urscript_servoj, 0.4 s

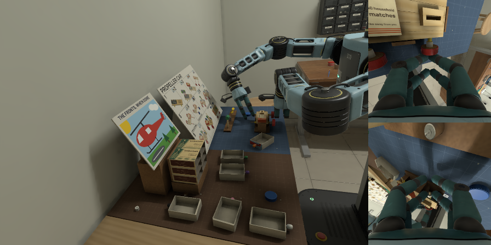R joints 98 15 -112 66 -36 76 -62, 470 14 37, -42 44 -79, 4 -86 -50, 7, tips 19 -12 131, 19 11 131, -19 12 132, -19 -11 131. L joints 83 48 -87 133 -92 62 -6, 336 13 41, 0 -50 -87, 1 -87 50, 0, tips 19 5 131, 19 -9 131, -19 -6 130, -19 7 130. Torso joints 565. Base. Camera 405 947 450, 35 -84 -41, -94 -32 -14
servoj([1.7120, 0.2680, -1.9491, 1.1565, -0.6269, 1.3323, -1.0768]) # right
rq_move(239) # right
set_thumb([0.019, -0.012, 0.131]) # right
set_index([0.019, 0.011, 0.131]) # right
set_middle([-0.019, 0.012, 0.132]) # right
set_ring([-0.019, -0.011, 0.131]) # right
servoj([1.4449, 0.8452, -1.5230, 2.3151, -1.6134, 1.0743, -0.1089]) # left
rq_move(255) # left
set_thumb([0.019, 0.005, 0.131]) # left
set_index([0.019, -0.009, 0.131]) # left
set_middle([-0.019, -0.006, 0.130]) # left
set_ring([-0.019, 0.007, 0.130]) # left
set_torso([0.565])
set_base([0.000, 0.000, 0.0000])

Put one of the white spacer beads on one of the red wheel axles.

rq_move(209) # right
set_thumb([0.019, -0.018, 0.131]) # right
set_index([0.019, 0.018, 0.131]) # right
set_middle([-0.019, 0.018, 0.130]) # right
set_ring([-0.019, -0.017, 0.130]) # right
set_thumb([0.019, 0.003, 0.130]) # left
set_index([0.019, -0.005, 0.129]) # left
set_middle([-0.019, -0.003, 0.129]) # left
set_ring([-0.019, 0.004, 0.129]) # left
set_base([0.000, 0.000, 0.0003])
